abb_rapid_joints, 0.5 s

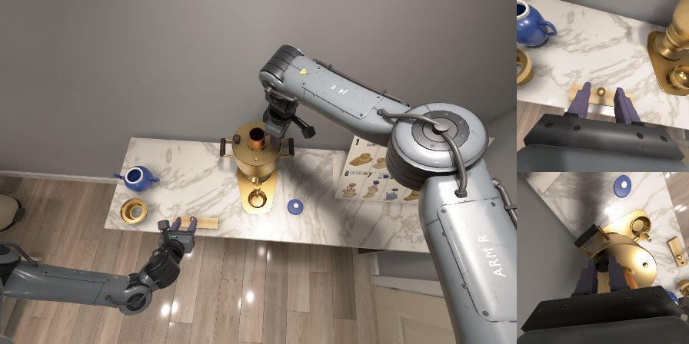R joints 88 -1 -111 52 -72 11 80, 583 -25 264, 0 0 -100, -91 42 0, 23. L joints 37 53 -123 110 59 -52 -117, 330 258 95, 71 3 -71, 4 -100 0, 44. Torso joints 570. Base. Head 5 69. Camera 216 5 917, 36 3 -93, 8 -100 0
T_ROB_R: MoveAbsJ [87.9,-0.9,-110.9,52.2,-71.8,10.7,79.9], vmax, fine, tool0;
T_ROB_R: g_MoveTo 23.4;
T_ROB_L: MoveAbsJ [36.7,52.6,-122.8,110.3,59.5,-51.6,-117.5], vmax, fine, tool0;
T_ROB_L: g_MoveTo 43.5;
Set_torso [570.4];
Set_base [0.0,0.0,0.0];
Set_head [4.6,68.8];

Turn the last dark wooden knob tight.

T_ROB_R: MoveAbsJ [86.4,-0.5,-107.8,51.3,-73.3,8.1,140.8], vmax, fine, tool0;
T_ROB_R: g_MoveTo 0.0;
T_ROB_L: MoveAbsJ [36.6,52.4,-122.8,110.0,59.3,-51.5,-117.2], vmax, fine, tool0;
Set_torso [571.9];
Set_head [4.5,68.8];
